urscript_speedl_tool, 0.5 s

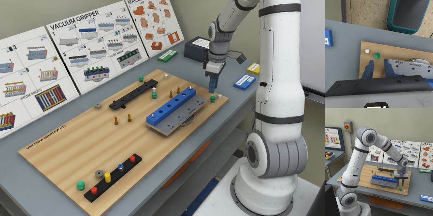R 198 599 929, -1 100 0, -42 0 -91, 28. Base. Camera 680, 0 60 80, 100 -1 0

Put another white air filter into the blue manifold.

speedl(in_tool([0.040, -0.062, 0.050, 0.00, 0.00, -0.51]), a=5)
rq_move(190)
set_base([0.000, 0.000, 0.000])
